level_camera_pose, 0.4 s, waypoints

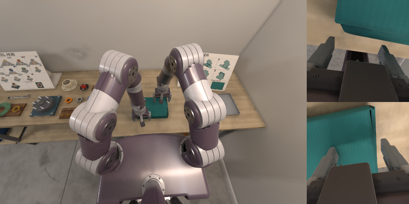R 61 703 424, 2 100 1, 100 -2 4, 93. L -79 729 289, 0 100 0, 100 0 5, 94. Base. Camera 1683, 0 86 50, 100 0 0
R515676356502600501600498504093 L480682322500600500600500505094 B500500500

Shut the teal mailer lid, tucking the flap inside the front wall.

R516676356503600501600497504093 L479683329
